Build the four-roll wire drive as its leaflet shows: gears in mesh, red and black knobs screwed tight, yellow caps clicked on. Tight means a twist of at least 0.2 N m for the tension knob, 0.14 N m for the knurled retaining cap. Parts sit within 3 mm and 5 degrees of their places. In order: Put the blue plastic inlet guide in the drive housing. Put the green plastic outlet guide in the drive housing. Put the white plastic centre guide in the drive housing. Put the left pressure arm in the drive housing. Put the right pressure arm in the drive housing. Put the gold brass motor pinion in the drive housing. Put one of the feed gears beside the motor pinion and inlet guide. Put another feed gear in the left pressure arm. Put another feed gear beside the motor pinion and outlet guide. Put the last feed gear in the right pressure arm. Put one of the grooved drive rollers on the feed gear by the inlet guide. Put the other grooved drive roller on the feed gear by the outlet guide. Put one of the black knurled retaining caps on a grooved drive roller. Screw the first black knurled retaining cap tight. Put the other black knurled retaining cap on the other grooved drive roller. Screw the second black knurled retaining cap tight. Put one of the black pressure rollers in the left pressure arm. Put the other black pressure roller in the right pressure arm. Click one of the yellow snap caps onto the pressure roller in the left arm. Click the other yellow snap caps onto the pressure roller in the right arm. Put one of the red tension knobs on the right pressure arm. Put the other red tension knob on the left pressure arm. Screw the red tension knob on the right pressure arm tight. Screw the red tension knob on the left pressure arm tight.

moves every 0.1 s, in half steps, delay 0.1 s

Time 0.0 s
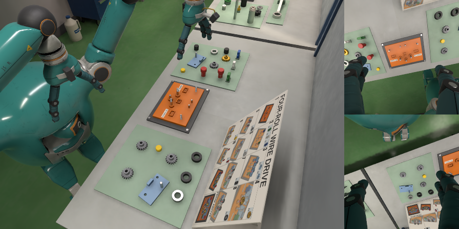C549 R428619366500600500566500575126t500425646i512574647m488574647e385585310 L513618427500600500434500425126t500575645i512426647m488426647e458586470

hold
B500501501
B499504502
B499508504
B498512506
B497516509
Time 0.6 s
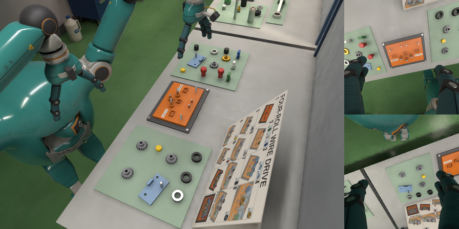C549 R430619369500600500565500576126t500425646i512574647m488574647e388585313 L514618430500600500435500424126t500575645i512426647m488426647e459586474

B496520511
B496523512
B495526514
B495529516
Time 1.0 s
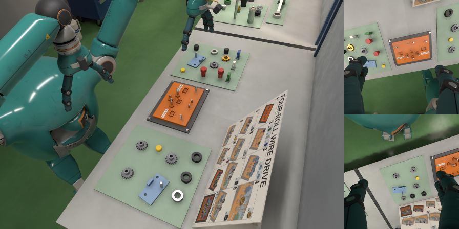C549 R436619379500600500563500578126t500425646i512574647m488574647e396585323 L518618443500600500437500422126t500575645i512426647m488426647e461586486

B494531517
B494533518
B493535519
B493536520
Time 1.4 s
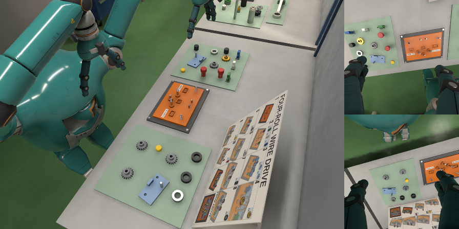C549 R444619395500600500558500581126t500425646i512574647m488574647e408585337 L523618464500600500442500419126t500575645i512426647m488426647e464586504

B493538520
B493538520
B493538521
B493537521
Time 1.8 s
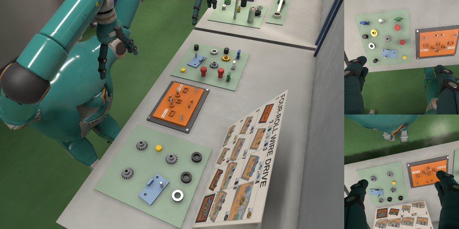C549 R453619415500600500553500585126t500425646i512574647m488574647e421585355 L527618489500600500447500415126t500575645i512426647m488426647e466586525

B493537520
B493536519
B494534518
B494531517
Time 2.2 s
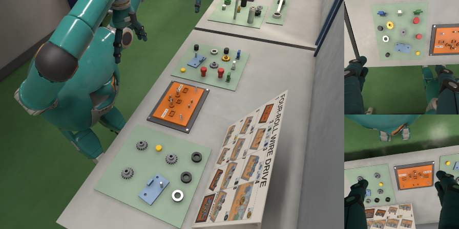C549 R460619435500600500548500588126t500425646i512574647m488574647e431585373 L530618513500600500452500412126t500575645i512426647m488426647e467586545

B495529516
B495527515
B496524513
B496521511
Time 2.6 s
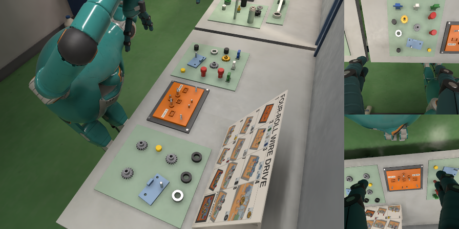C549 R465619450500600500544500590126t500425646i512574647m488574647e439585386 L531618532500600500456500410126t500575645i512426647m488426647e466586560

B497517509
B498513507
B498509505
B499505503
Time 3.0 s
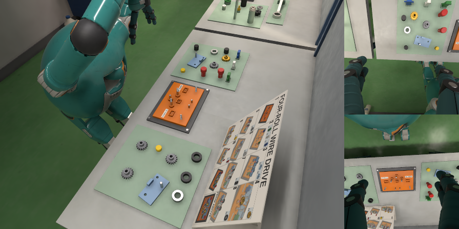C549 R467619459500600500541500591126t500425646i512574647m488574647e442585393 L531618542500600500459500409126t500575645i512426647m488426647e466586567

hold
hold
hold
R498490501e520514502 L498490501e503498507
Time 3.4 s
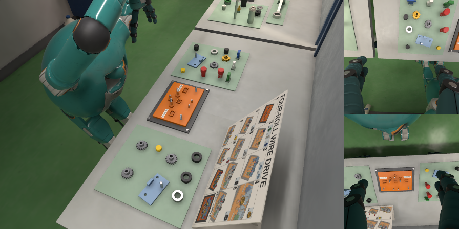C549 R468619460500600500541500591126t500425646i512574647m488574647e443585394 L531618543500600500459500409126t500575645i512426647m488426647e466586568

R497472503499500498500e541524509 L495472504499500498500e504488514
R497458503e542516517 L497456503e503472512
R498454501499500498500e526498515 L498452501e500460504
R499458498e506478508 L499460498e498454501
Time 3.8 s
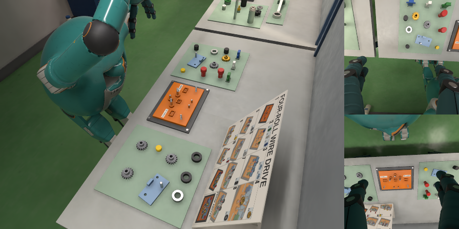C549 R467612461501600500541500591126t500425646i512574647m488574647e450587397 L530610543501600499459500409126t500575645i512426647m488426647e466581570

R503474497501500502500e496476502 L504476498e500462500
R506496498502500504500 L507498497501500502500e506484498
hold
R504502498
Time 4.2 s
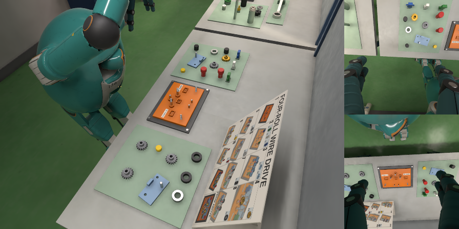C549 R467608460500600500541500591126t500425646i512574647m488574647e450585396 L531607543500600500459500409126t500575645i512426647m488426647e467576569

L498496501
hold
R499502498t500504500i500496500m500496500 Lt500496500i500504500m500504500
R501512482500496500500t500512500i500488500m500488500e491498480 Lt500488500i500512500m500512500
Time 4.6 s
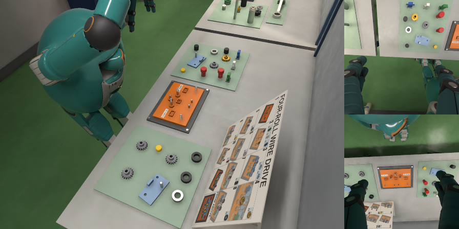C549 R467608460500600500541500591126t500426646i512573647m488573647e450584396 L531607543500600500459500409126t500574646i512427647m488427647e467576569

R502522458500492500500e481498454 Lt500488500i500512500m500512500
R501536430500486500500t500510499i500490499m500490499e462496425 L499500498t500490500i500511500m500511500
R503548410500480500500t500507500i500489500m500489500e443494407 Lt500493500i500511500m500511500
R503554399500474500500t500506500i500489500m500489500e432494405 Lt500495500i500511500m500511500
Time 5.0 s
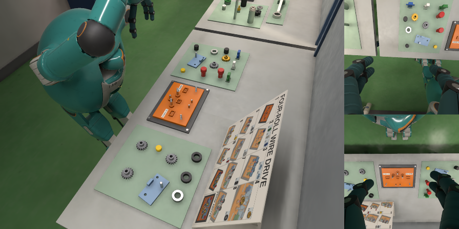C549 R468614449500600500534500594103t500439646i512559647m488559647e442584381 L531607543500600500459500409103t500561646i512441647m488441647e467577569

R503556394500468500500t500506500i500488500m500488500e438514409 Lt500495500i500511500m500511500
R503558394500466500500t500506500i500489500m500489500e453542415 Lt500494500i500511500m500511500
R504560392498464501500t500507500i500488500m500488500e459558419 Lt500492500i500511500m500511500
R503556394498462501500t500508500i500488500m500488500e454554428 Lt500491500i500511500m500511500
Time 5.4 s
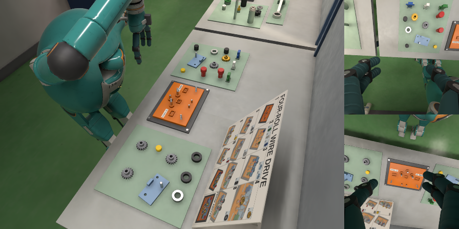C549 R469629423500600500506500600079t500447646i512543647m488543647e430591362 L531607543500600500459500409079t500553646i512456647m488456647e467577569

R504556396500460500500t500509500i500488500m500488500 Lt500491500i500512500m500512500
R504556396499458498500t500509500i500488500m500488500 Lt500491500i500512500m500512500
R505558394497458499500t500509500i500488500m500488500 Lt500491500i500512500m500512500
R503558394498458501500t500509500i500488500m500488500 Lt500492500i500513500m500513500
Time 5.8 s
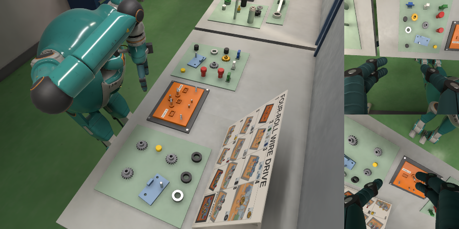C549 R469640402500600500480500598057t500457646i512531647m488531647e418603349 L531607543500600500459500409058t500543646i512468647m488468647e467577569

R503558394498458501500t500512500i500488500m500488500 Lt500489500i500512500m500512500
R503558394499458498500t500512500i500494500m500494500e439532469 Lt500488500i500506500m500506500
R504556396499460498500t500513500i500495500m500495500e444524476 Lt500487499i500505499m500505499
R505558394497462499500t500513500e450522480 Lt500487499
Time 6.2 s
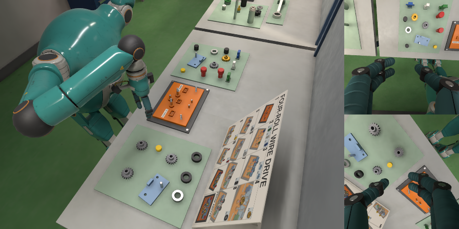C549 R470653379500600500451500587032t500470646i512519647m488519647e405611341 L531607543500600500459500409033t500530646i512480647m488480647e467577569

R505558394497464499500t500504499i500495499m500495499 Lt500493498i500508498m500508498
R505558394500466500500t500512495i500489496m500489496 Lt500497500i500501500m500501500
R503558394500468500500t500504499i500498499m500498499 Lt500495499i500503499m500503499
R503560399497474499500t500510497i500495498m500495498 Lt500486495i500508497m500508497
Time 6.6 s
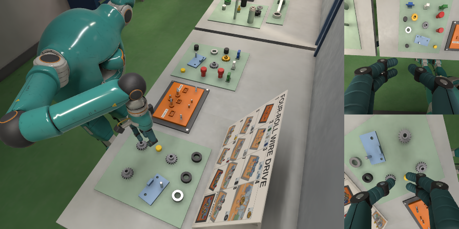C549 R470666356500600501430499571012t500483643i512512645m488512645e398617339 L531607543500600500459500409019t500521645i512485646m488485646e467576569

R505558409497478499500t500498502i500506502m500506502 Lt500499500i500499500m500500501
R504554438499486498500 Lt500503502i500496502m500496502
R502546469 Lm500494502
R500526489
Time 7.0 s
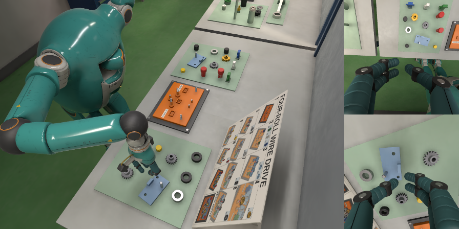C549 R471679339500600500421500561016t500483645i512516646m488516646e396621338 L531607543500600500459500409017t500518645i512484646m488484647e467576569

hold
R501500502 Li500499500
hold
hold
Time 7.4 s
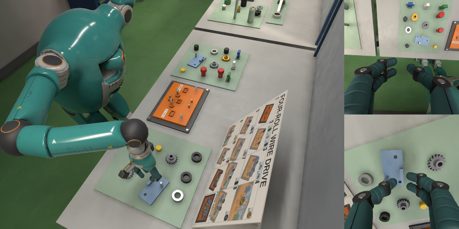C549 R471680338500600500421500561017t500482645i512517647m488517647e396621338 L531607543500600500459500409019t500519646i512483647m488483647e467576569

hold
hold
R501500502
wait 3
L501500502
L501500508498496501500
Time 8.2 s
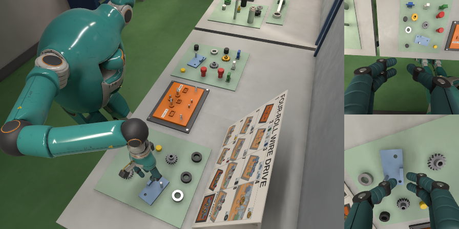C549 R471680339500600500421500561017t500482645i512517647m488517647e396621338 L531607543500600500459500409019t500519646i512483647m488483647e467576569

L503504518497490499500
L507506527495484498500
L510510539492478497500
L512516549490472498500
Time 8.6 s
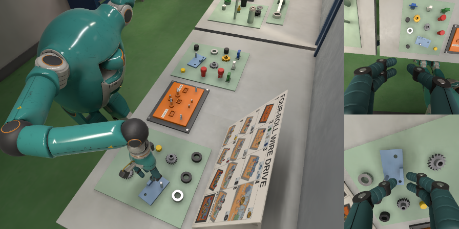C549 R471680339500600500421500561017t500482645i512517647m488517647e396621338 L532608549502600496470497405019t500519646i512483647m488483647e466579573

L514522559488466498500e495526535
L516530565487462499500e496530536
L519540566487458501500
L523554564486454504500
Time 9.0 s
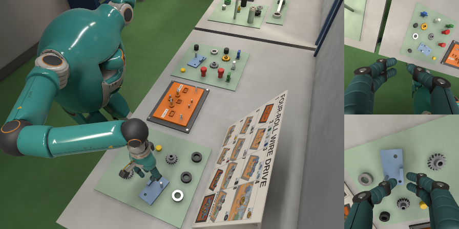C549 R471680339500600500421500561017t500482645i512517647m488517647e396622338 L536614560504599488493488401019t500519646i512483647m488483647e466586582

L526566561483452507500
L528578551482454510500e517560534
L532588539486454513500e523564529
L535596522487454516500e532568519
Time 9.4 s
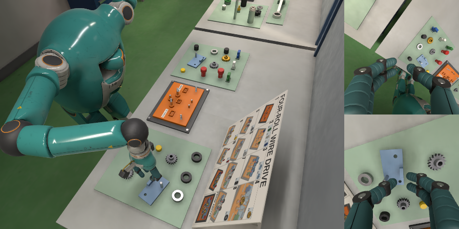C549 R471680339500600500421500561017t500482645i512517647m488517647e396621338 L541629572504597477529477407019t500519646i512483647m488483647e470599589

L541602504488456518500e539568510
L544606486491460519500e548568499
L545600468493462520500e549560488
L545600448498466520500e553556477
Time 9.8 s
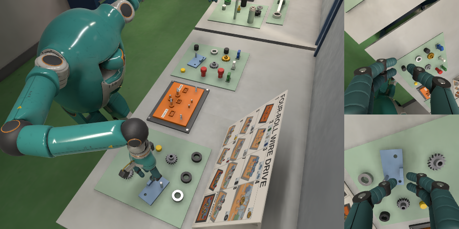C549 R471680339501600500421500561017t500482645i512517647m488517647e396622338 L550651571499595470560476423019t500519646i512483647m488483647e480614589

R500498500 L546588433501470519500e558546467
L545578422505474517500e560544457
L543568412509478516500e563534448
L541556407514480512500e554518442
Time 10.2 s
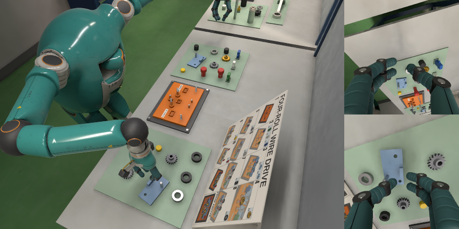C549 R471680339500600500421501561017t500482645i512517647m488517647e396622338 L560670555492595470578487438019t500519646i512483647m488483647e493624580

L538540406517482508500e552510437
L535524407517484504500e548498434
L530522411518486501500e543502436
L530504418518488497500e534490438
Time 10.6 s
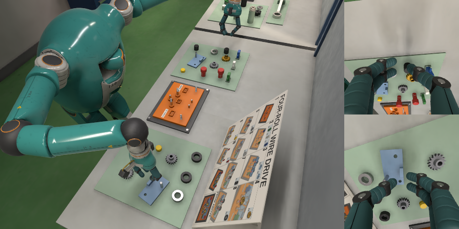C549 R471680339500600500421500561017t500482645i512517647m488517647e396621338 L568678535489598481585499448019t500519646i512483647m488483647e503625566

L527502426517488495500e531486439
L524490433517490493500e522480445
L518490445515492494500e517482452
L515488454512494493500e511484460
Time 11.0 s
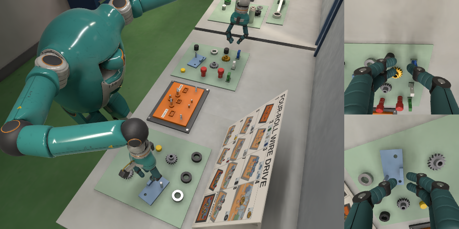C549 R471680339500600500421500561017t500482645i512517647m488517647e396622338 L573677520494600493589502455019t500519646i512483647m488483647e509621553

L513488464509494492500e509486470
L510492472508496494500e508490473
L506492482505498496500
L502494490
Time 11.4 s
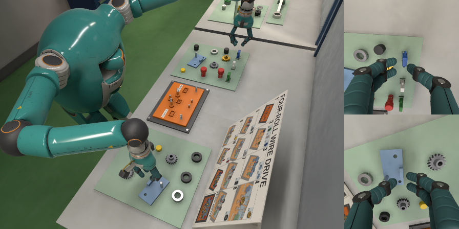C549 R471680339500600500421500561017t500482645i512517647m488517647e396621338 L576675512499600500591501458019t500519646i512483647m488483647e510619547

hold
L500500500500500500500
hold
L500500500
R500506500 L500508500
R499520498 L502524499
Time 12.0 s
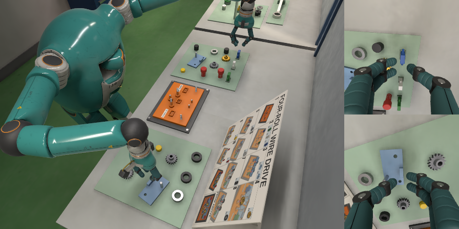C549 R471680339500600500421500561017t500482645i512517647m488517647e396622338 L576675512500600500591500459019t500519646i512483647m488483647e510619547

R499534498 L504538498
R497542499500498500500 L503546497502502499500
R497540499 L501548497
R499532498 L500544500
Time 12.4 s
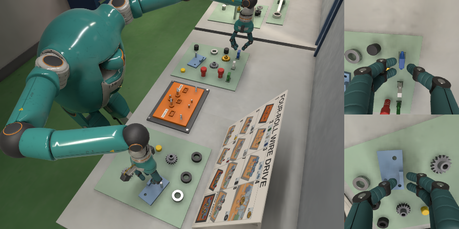C549 R471688338500600500420500561017t500482645i512517647m488517647e396624337 L577683511500600501591500458019t500519646i512483647m488483647e511623547

R500520500 L501532502
R500508500 L500516500
R500502500
hold
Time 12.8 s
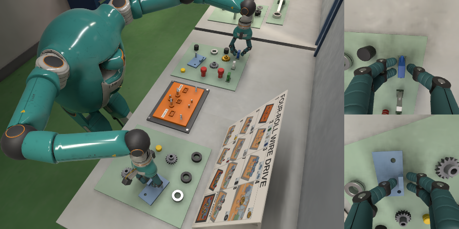C549 R471691338500600500420500560017t500482645i512517647m488517647e396625337 L577689511500600500591500458019t500519646i512483647m488483647e511625547

hold
hold
hold
L501500502
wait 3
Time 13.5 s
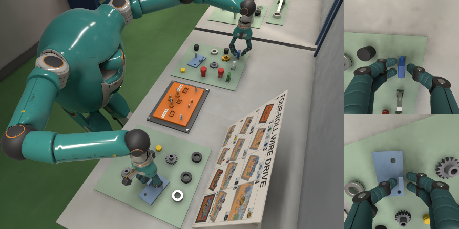C549 R471691338500600500420500560017t500482645i512517647m488517647e396625337 L577689512500600500591500458019t500519646i512483647m488483647e511625547

L498502501500504500500t500495500i500505500m500505500
L498502501500506500500
L498502501498504501500t500495500i500505500m500505500
L500500500t500495500i500506500m500505500
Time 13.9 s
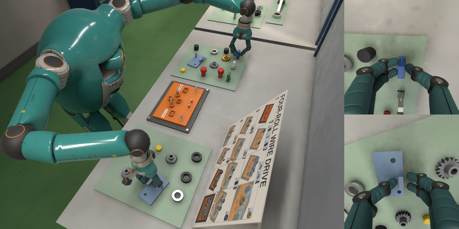C549 R471691338500600500420500560017t500482645i512517647m488517647e396625337 L576689512500600500589500455010t500514646i512487647m488487647e511625548

Lt500499500i500506500m500505500
Lt500496499i500503499m500502499
Lt500491496i500505497m500505497
Lt500486494i500507496m500508496
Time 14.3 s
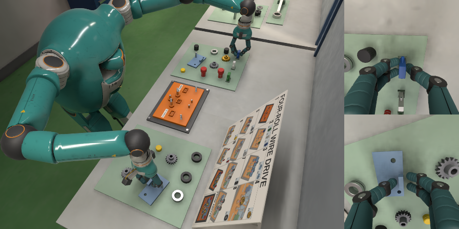C549 R471691338500600500420500560017t500482645i512517647m488517647e396625337 L577689512500600500589500455008t500514646i512488647m488488647e511625548

Li500508496
L500498500i500510496m500509496
L500482500
L497462499
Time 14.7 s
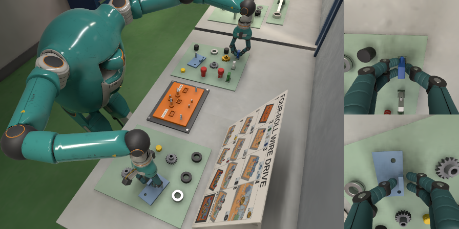C549 R471691338500600500420500560017t500482645i512517647m488517647e396625337 L577688512500600500589500455007t500513646i512488647m488489646e511625548

L487436490
L475422476
L448440455
L424468432
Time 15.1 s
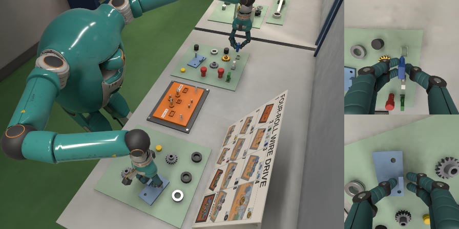C549 R471691338500600500420500560017t500482645i512517647m488517647e396625337 L570674506500600500589500455007t500513646i512488647m488489646e509618550

L411488423500498500500e491476515
L410498421e495482504
L407500420501498502500
L409500419501498502500
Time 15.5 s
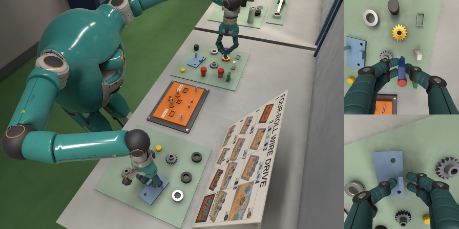C549 R471691338500600500420500560017t500482645i512517647m488517647e396626337 L548672487500600500590500457007t500513646i512488647m488489646e508614552

L409500419
L407500420498498501500
L407500420
L409500419500498500500
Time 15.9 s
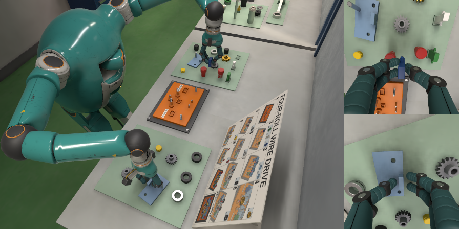C549 R471691338500600500420500560017t500482645i512517647m488517647e396625337 L530672472501600500591499458007t500513646i512488647m488489646e510613545

L410500421501498502500e509486440
L409502419
L414516426500498500500
L425532436
